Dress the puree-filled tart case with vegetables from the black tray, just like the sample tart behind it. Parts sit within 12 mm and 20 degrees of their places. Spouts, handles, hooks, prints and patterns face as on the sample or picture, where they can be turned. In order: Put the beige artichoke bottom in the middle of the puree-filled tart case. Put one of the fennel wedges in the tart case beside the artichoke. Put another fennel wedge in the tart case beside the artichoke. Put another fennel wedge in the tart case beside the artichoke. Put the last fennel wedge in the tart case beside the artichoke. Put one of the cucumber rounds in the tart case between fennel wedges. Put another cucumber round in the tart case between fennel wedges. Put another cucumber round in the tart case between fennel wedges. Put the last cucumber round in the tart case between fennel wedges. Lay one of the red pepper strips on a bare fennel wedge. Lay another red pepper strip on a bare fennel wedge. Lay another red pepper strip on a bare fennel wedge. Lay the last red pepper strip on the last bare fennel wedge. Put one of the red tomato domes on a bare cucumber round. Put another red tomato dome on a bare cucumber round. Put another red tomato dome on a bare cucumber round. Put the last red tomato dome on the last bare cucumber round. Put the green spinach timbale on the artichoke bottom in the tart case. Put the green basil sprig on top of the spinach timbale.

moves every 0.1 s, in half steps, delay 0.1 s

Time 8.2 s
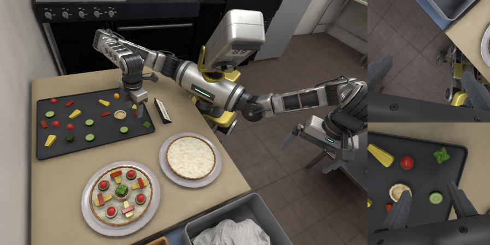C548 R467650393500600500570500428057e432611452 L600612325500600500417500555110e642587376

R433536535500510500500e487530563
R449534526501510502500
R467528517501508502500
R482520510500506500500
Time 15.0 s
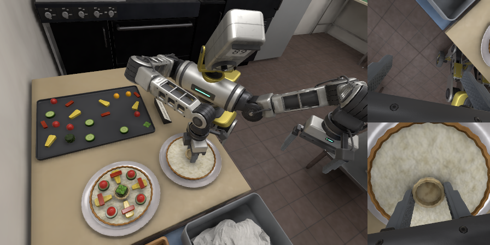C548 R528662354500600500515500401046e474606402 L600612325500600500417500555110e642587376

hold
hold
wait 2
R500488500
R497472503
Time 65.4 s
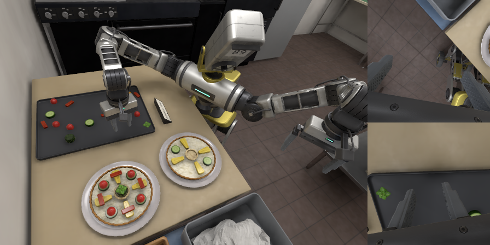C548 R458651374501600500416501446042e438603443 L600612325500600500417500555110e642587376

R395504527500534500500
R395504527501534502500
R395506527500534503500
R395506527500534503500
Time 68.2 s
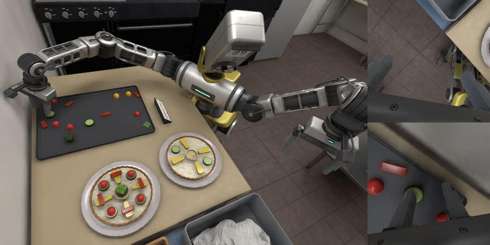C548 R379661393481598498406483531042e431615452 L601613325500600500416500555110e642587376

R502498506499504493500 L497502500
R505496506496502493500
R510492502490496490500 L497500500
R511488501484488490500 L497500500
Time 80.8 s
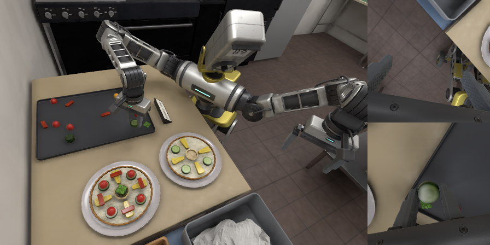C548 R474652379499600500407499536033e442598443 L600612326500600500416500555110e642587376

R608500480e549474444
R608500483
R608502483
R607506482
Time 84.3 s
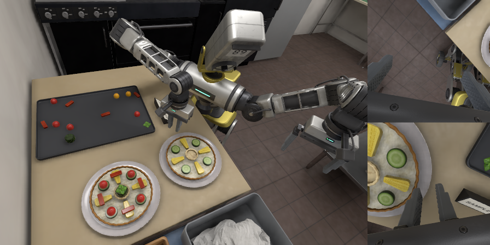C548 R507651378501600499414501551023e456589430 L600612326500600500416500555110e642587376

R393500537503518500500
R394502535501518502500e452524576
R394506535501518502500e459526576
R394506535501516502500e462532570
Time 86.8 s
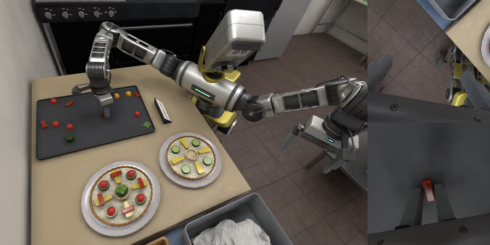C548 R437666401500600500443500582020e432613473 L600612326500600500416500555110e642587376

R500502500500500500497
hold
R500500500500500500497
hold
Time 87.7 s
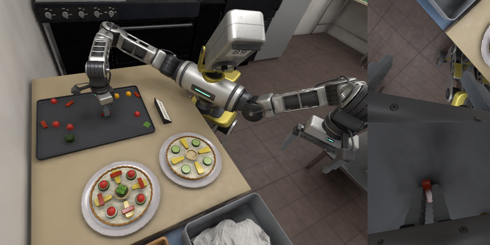C548 R437664401500600500443500582012e432612473 L600612326500600500416500555110e642587376

R553458467500502500509
R575472453500504500500
R588482446500504500500e523454434
R589486445500504500500e529454432
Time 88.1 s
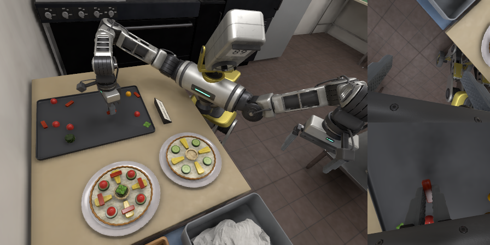C548 R448655394500600500444500583012e434605464 L600612326500600500416500555110e642587376

R589488447499506498500e531462430
R590488446e534468428
R589490445499504498500e540470426
R589492445500504500500e547474425
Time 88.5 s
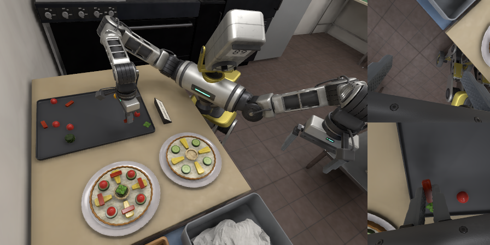C548 R468652382500600500447500585012e441596449 L600612326500600500416500555110e642587376

R588492446500504500500e551478427
R589494445499504498500e555482429
R589496445499504498500
R588498446500504500500
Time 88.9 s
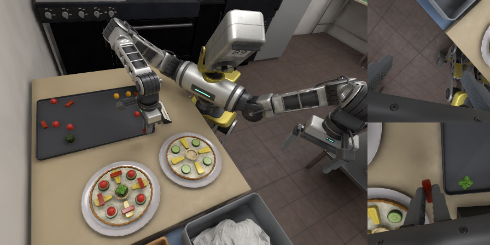C548 R487650370500600500449500586012e452591433 L600612326500600500416500555110e642587376

R588498446500504500500
R589498445499504498500
R590502446499504498500
R588504446500504500500
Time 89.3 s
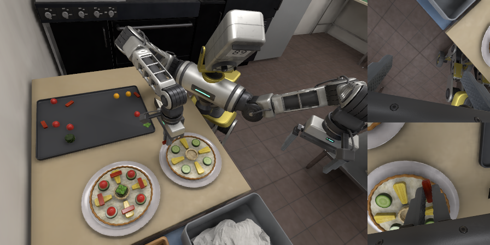C548 R507650358500600501452500588012e467590417 L600612326500600500416500555110e642587376

R586506447500504500500
R583510450
R570514455497504500500
R556516464
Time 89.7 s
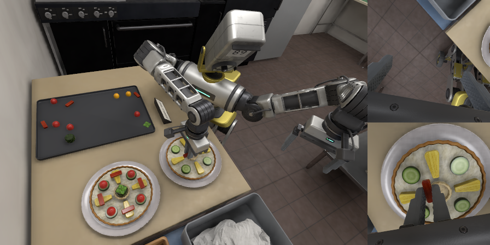C548 R525651346500600501454499589012e485595405 L600612325500600500416500555110e642587376

R539514475500504500500
R524512485500502500500
R509508492
hold
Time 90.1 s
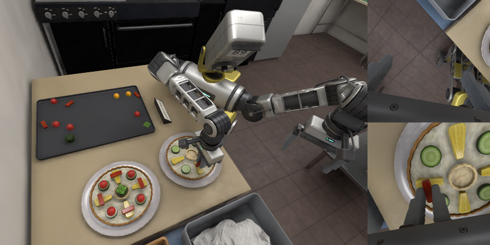C548 R535654340500600501457499590012e495600400 L601612325500600500416500555110e642587376

R500500500
hold
R500500500
R500510500500502500500
R499520498
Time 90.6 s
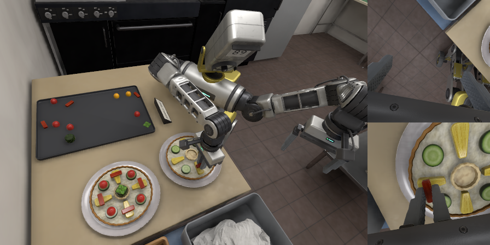C548 R535655340500600500457500590012e495600400 L600612326500600500416500555110e642587376

R499522498
R500518500
R500512500
R500506500500500500510
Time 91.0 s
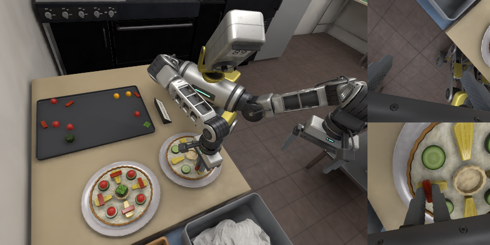C548 R535659340500600500457500590012e494601399 L600612326500600500416500555110e642587376

R500502500500500500509
hold
hold
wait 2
R500486500
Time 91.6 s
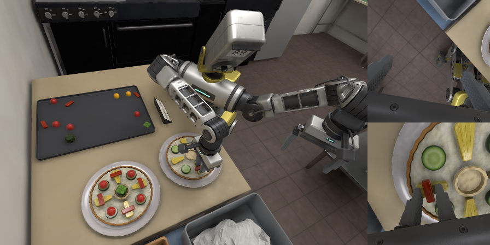C548 R535660340500600500457500590021e494601399 L600612326500600500416500555110e642587376

R500470503
R491458515
R477454532502500499526
R458466556500498497500
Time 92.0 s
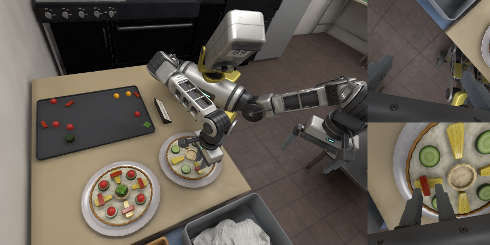C548 R534653342500600500457500590021e494599400 L601612325500600500416500555110e642587376

R442482577e415452557
R434492586502498499500e411458565
R435496588503498497500e415470567
R436500586503496497500e418482570
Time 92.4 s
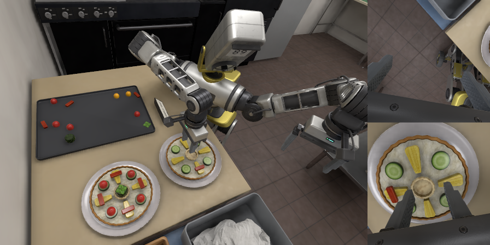C548 R521649358502600500456500590047e477589412 L600612326500600500416500555110e642587376

R435500588503496497500e422488575
R435502588503498497500
R435502588503498497500
R435504588503496497500
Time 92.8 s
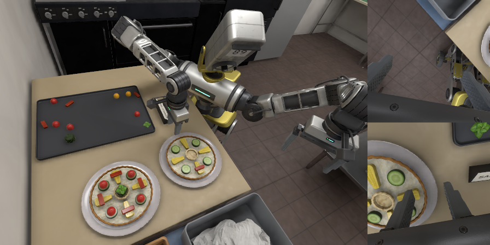C548 R507649377504600502454500589047e460586428 L601612326500600500416500555110e642587376

R435506588503496497500
R435508588
R434508586503498497500
R434508586503496497500
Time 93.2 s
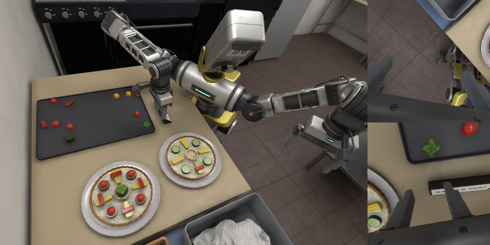C548 R494651397506600502452501588047e446591448 L600612326500600500416500555110e642587376

R434510586e459548604
R435512588504498499500e466558606
R435514588503496497500e474572604
R435516585503496497500
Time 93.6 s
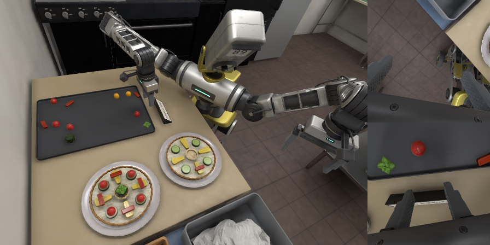C548 R480653416508600504450501587047e436602470 L601612326500600500416500555110e642587376

R437518581
R445520571504498499500
R455520558504496499500
R469516541
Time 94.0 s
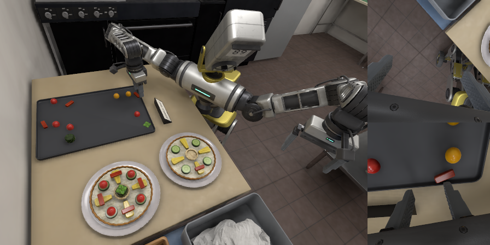C548 R468657432510599505449501586047e434621491 L600612326500600500416500555110e642587376

R481512524
R490506510502500499500
hold
hold
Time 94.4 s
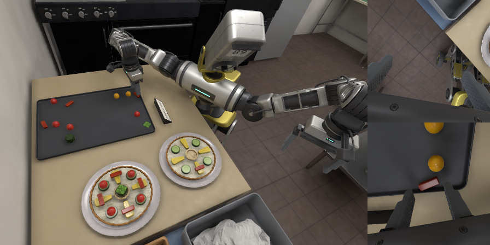C548 R464659437511599506448500585047e435629497 L600612326500600500416500555110e642587376

R500500500
R500504500
R499516498501500502500
R497528497501502502500
R497530497
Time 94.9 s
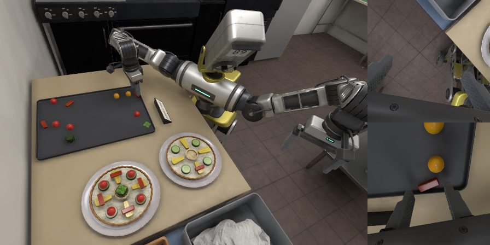C548 R464661437510599507448500585047e435630497 L600612326500600500416500555110e642587376

R498524501500500500497
R500516500498500501496
R500508500
R500504500500500500497
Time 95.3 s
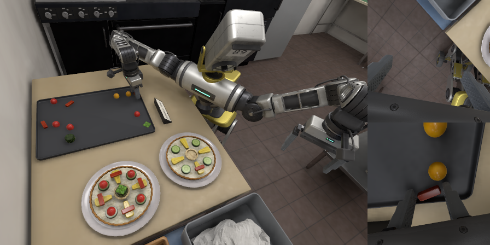C548 R464666436510599506448499586043e435632498 L600612326500600500416500555110e642587376

hold
R500500500500500500497
hold
R500496500
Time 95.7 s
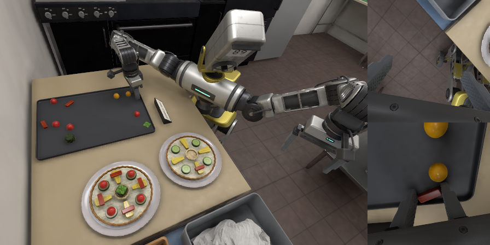C548 R464666436510599506448499586038e435632498 L600612326500600500416500555110e642587376

R500486500
R500472497500500500497
R509458482500502500496
R521450462500504500509
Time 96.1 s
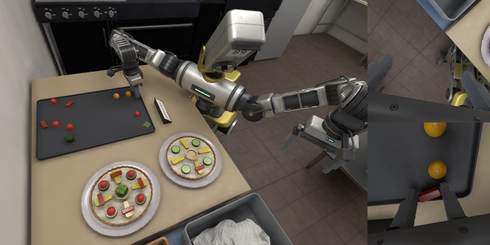C548 R464663436509599506448499586037e435631497 L600612326500600500416500555110e642587376

R536458434500506500497e494408433
R550470412500508500496e501394411
R555480403500510500509e510402399
R555486400500510500500
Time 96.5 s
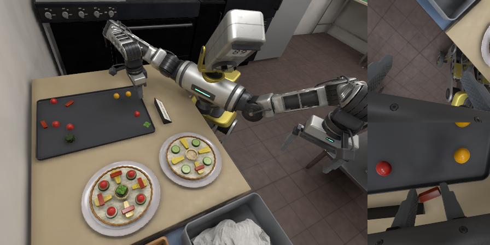C548 R471654423509599506452499588035e434612483 L600612326500600500416500555110e642587376

R555488400499510498497
R555490400499510498509
R555492400497510500500
R555494400497510500500e545462401
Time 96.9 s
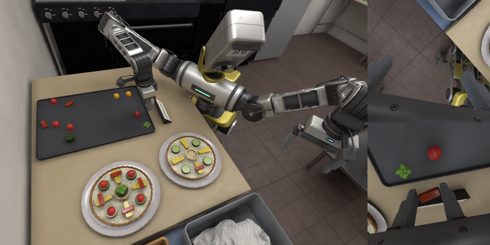C548 R483651401510599506459498591035e439597459 L600612326500600500416500555110e642587376

R555496400499510498500e550470404
R554498399499510498500
R554500399497510500500
R555502400497510500500
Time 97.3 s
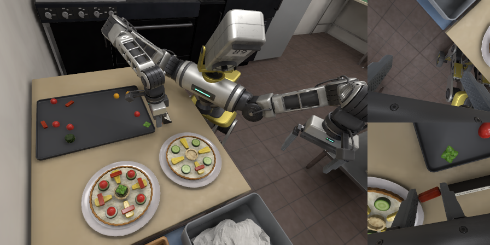C548 R495650380510599505465499594036e450591437 L600612326500600500416500555110e642587376

R553506401499510498500
R550510404500510500500
R544516415498510501500
R536518431497510500500
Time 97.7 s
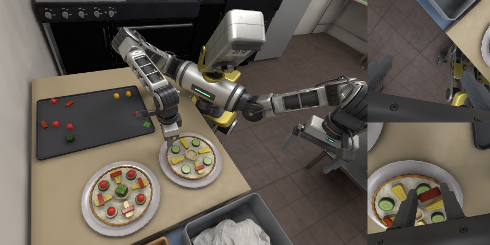C548 R506651359511599504472499596036e463593418 L600612325500600500416500555110e642587376

R523518452497508500500
R513514471
R504508486500502500500
hold
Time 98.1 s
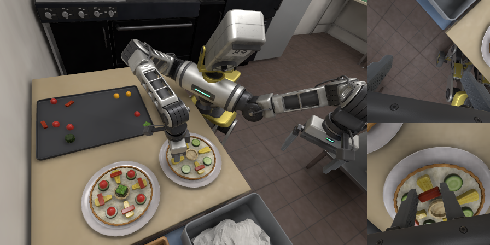C548 R512655347511599503478500597036e471596409 L600612325500600500416500555110e642587376

hold
R500500500
R500502500
R500510500
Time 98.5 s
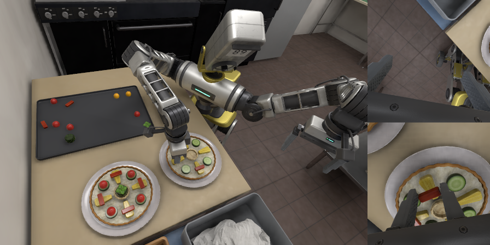C548 R512655347511599503478499598036e472597408 L600612326500600500416500555110e642587376

R500518500499502498500
R499520498
R499516498
R500512500
